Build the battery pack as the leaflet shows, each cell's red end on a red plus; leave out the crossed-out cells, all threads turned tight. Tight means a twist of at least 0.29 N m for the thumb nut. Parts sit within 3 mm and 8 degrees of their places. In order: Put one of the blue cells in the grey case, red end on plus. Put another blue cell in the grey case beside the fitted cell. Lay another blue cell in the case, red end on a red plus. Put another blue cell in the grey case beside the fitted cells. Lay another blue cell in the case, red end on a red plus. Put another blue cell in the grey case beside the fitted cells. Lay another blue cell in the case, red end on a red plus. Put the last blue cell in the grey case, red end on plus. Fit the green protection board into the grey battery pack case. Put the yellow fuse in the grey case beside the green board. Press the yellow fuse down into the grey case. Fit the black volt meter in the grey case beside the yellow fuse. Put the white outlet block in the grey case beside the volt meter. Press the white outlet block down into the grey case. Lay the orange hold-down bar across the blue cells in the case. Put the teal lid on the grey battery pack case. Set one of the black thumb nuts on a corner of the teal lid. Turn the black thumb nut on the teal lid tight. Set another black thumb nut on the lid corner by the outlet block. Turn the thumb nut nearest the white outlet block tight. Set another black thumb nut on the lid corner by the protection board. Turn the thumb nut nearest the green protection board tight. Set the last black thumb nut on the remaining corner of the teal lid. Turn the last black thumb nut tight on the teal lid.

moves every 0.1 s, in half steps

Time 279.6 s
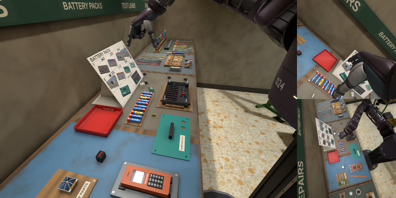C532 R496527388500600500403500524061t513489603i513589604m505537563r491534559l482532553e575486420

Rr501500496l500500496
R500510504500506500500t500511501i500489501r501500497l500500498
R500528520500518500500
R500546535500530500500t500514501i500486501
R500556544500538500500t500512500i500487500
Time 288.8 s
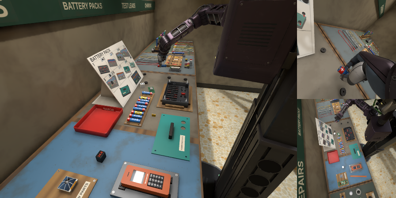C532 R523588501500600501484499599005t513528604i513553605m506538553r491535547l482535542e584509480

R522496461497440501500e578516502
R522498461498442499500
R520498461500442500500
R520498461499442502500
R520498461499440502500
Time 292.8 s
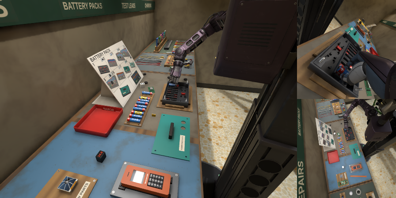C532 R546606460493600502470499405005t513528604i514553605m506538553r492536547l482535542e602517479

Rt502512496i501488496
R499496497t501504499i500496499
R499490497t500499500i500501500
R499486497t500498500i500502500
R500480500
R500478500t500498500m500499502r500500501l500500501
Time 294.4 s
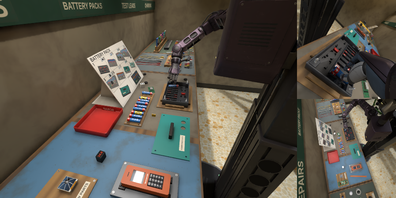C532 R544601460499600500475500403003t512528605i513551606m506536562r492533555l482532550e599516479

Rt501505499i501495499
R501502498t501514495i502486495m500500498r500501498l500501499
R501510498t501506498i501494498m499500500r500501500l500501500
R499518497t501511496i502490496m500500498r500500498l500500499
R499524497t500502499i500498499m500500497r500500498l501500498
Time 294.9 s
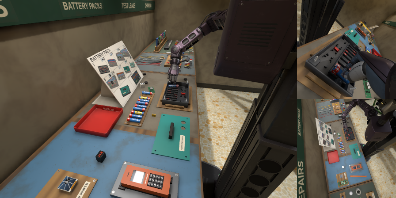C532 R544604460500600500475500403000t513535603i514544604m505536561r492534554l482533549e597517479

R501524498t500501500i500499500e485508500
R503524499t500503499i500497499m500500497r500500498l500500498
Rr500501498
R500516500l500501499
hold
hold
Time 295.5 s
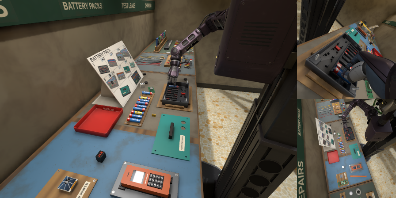C532 R544605460499600500475500403000t513534603i514544604m505536557r492535551l482534546e595518479

R498484499t500503499i500498499m500500501r500499501
R491456496t500497500i499503500m500500502r500499502l500500501
R458440481t500490501i499509501r500498503
R426446465500498500500t500489501i499511501m500500502l500500501
R400468453i499508501m500500502r500500502l500500501e412492500
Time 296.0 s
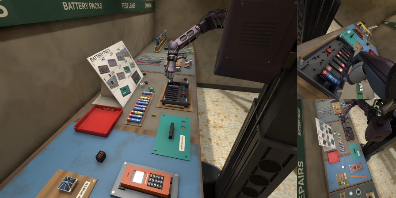C532 R536596457500600500475500403004t513527604i513552605m506536559r492533554l482534547e593515480

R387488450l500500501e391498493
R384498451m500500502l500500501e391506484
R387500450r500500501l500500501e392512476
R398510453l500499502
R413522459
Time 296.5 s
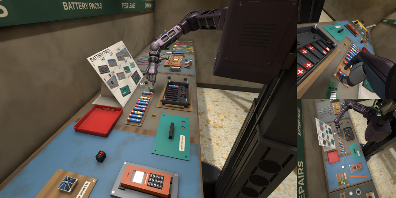C532 R507595445500600500476500403010t513523604i513556605m506536562r492533555l482534549e565516475

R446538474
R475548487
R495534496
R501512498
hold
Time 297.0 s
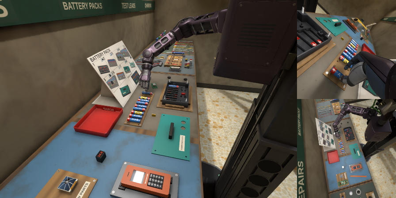C532 R500603441500600500476500403010t513523604i513556605m506536562r492533555l482533550e557523470

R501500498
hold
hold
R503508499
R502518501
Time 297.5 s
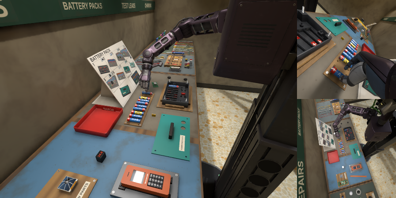C532 R500604441500600500476500403010t513523604i513556605m506536562r492533555l482533550e557524470

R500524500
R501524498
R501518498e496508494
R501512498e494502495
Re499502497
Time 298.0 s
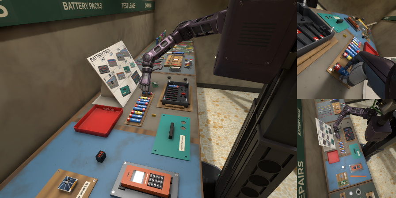C532 R500609442500600500476500403010t513523604i513556605m506536562r492533555l482533550e556527469

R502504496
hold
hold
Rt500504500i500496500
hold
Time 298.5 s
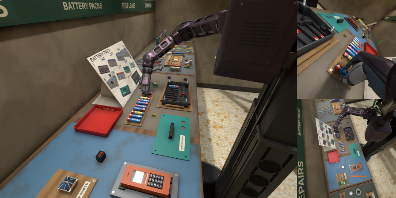C532 R500610442500600500476500403008t513525604i513554605m506536562r492533555l482533550e556527469

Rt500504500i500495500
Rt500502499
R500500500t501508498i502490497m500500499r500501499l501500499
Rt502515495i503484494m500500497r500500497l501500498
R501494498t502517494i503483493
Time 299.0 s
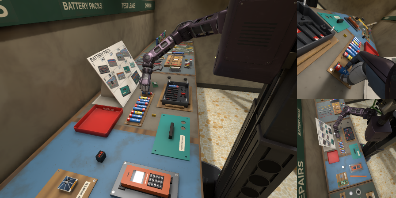C532 R500610442500600500476500403005t513527604i513552605m506536560r492534554l482533549e556527469

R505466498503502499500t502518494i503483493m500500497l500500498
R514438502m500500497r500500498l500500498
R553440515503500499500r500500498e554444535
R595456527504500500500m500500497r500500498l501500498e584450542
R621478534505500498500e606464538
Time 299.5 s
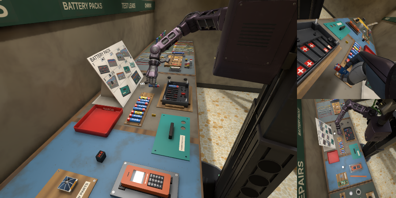C532 R513598446500600503475503403004t513527604i515552605m506536556r492533551l483533546e567517475

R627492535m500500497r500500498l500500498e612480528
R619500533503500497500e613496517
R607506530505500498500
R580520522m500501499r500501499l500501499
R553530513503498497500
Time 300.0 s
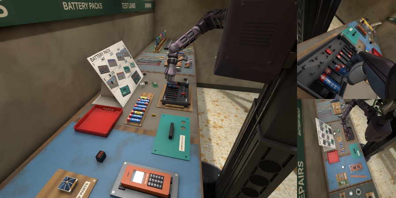C532 R540601454501600506475507403005t513527604i515551605m506537553r492534549l482534544e593515480

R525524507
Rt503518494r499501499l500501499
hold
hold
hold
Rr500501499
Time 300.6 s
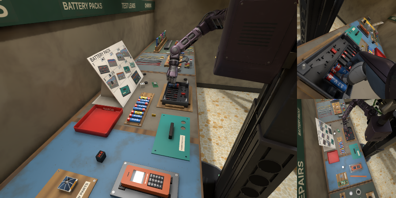C532 R542603455502600507475508403005t513527604i515552605m506537553r491535547l482535543e595516479

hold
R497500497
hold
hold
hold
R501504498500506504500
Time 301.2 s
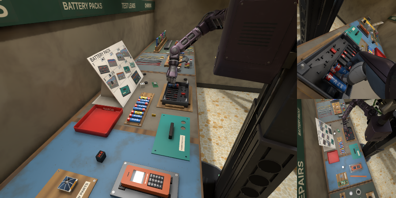C532 R541603455502600507475508403005t513527604i515552605m506537553r492536547l482535543e594516479

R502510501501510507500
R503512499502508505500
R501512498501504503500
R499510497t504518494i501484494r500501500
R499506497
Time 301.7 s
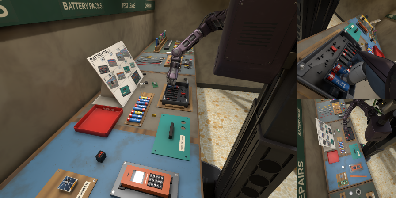C532 R541606455499600508470507405005t514527604i514552605m506537553r492536547l482535543e596517479

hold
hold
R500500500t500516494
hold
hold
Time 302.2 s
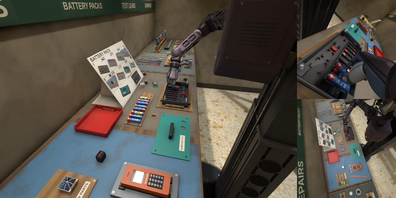C532 R541606455499600508470507405004t516528604i513552605m506537553r492536547l482535543e595518479

R501498498t499512496i502487496
R501496498t500504499i501495499
R501492498t500499500i500501500
R499486497t501497500i500503500
R499480497t501497500
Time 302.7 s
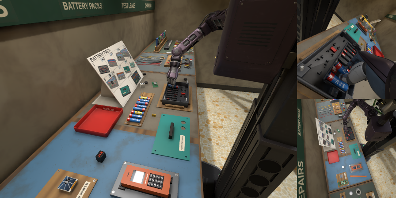C532 R541604455499600508470507405008t516525604i513555606m506537553r492536547l482535543e596517479

R501478498t500498500
R501484498t499498500m500499503r500500501l500499502
Rt498498500m500499506r500498505l500498504
Rt497499500m500499506r500499503l500499503
Rm500500503r500499505
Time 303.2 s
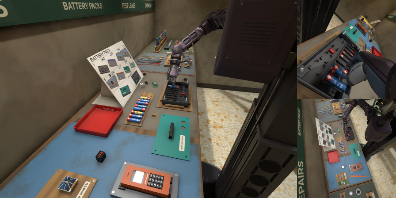C532 R542602455499600508470507405010t514523604i513556606m506536559r492535551l482533546e598516479

R499500497498498499500t498505500i500494500m499500504r500499505l501500504
R498498499492494499500
R500498500486490498500i501493500
R500498500487492499500t500504500i501495500
Ri500497499
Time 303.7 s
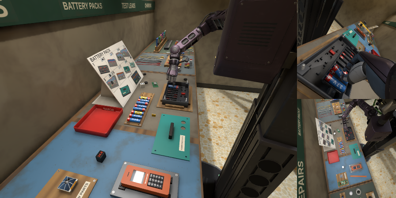C532 R541602455500600500475500403001t513529605i514548606m505536562r492534555l482533550e596517479

R499502497t500508498i501491497r500500499
R500506496t500502500i500499500r499500500
R501514498t501507498i501493498r500500499l500500499
R501520498t502514494i503487494m501500498r500500498l500500498
R501524498t500499501i500503501m500500501r500500501l500499500
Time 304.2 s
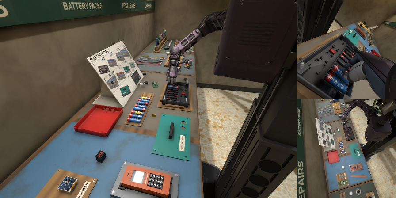C532 R541604455499600500475500403000t513535603i520543605m505536561r492534554l482533549e595518479

R503528499t499497501i497503500r500500501l500500501
R503522499i492505501
R501516498t500497501
hold
Rt501498501
R499508497t502491501i497507499
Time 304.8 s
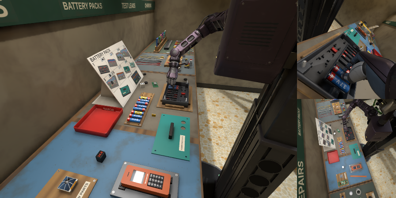C532 R542606455499600500475500403000t512532604i513548606m505536563r492534555l482533550e594519479

R492484494t502487501i497510499e495488502
R479458484t502486501
R446454459t500493500i499503500
R417470437t499501499i500499500
R394486422e397504491
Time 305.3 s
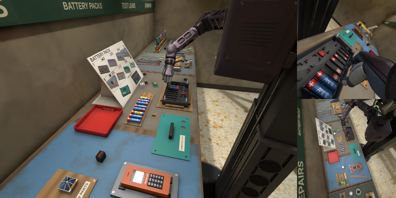C532 R532599447500600500475500403014t513519605i512557605m505536563r492534555l482533550e587517479

R391496421t499503500e387506483
R393500420t500502500e385506473
R395500421500500500500e387508463
R402500426
R414504433
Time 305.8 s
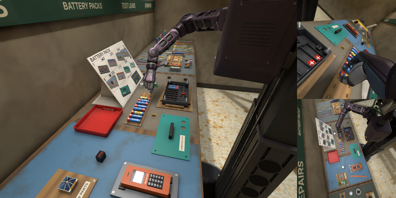C532 R506599429501600500476500403011t513523604i512556605m505536563r492534555l482533550e558519471

R439518451
R460530467
R482524486
R494510493
hold
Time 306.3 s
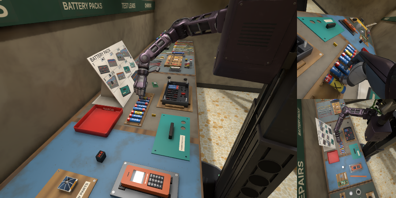C532 R494603420500600500475500403011t513523604i512556605m505536563r492534555l482533550e548524465

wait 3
R503500499
hold
R503498499
hold
hold
R501500498
